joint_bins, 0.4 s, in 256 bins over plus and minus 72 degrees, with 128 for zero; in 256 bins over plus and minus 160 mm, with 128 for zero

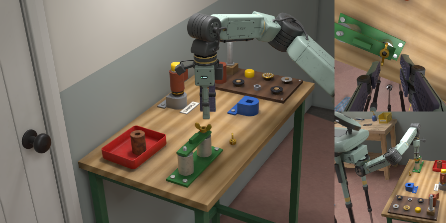R joints 16 117 -71 93 -61 105 56, 589 288 155, 0 0 -100, 51 -86 0, 34. Torso joints 555. Base. Camera -223 1352 867, 59 -65 -47, -76 -64 -7

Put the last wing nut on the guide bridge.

138 117 140 142 124 135 56 73 127 128 128 128
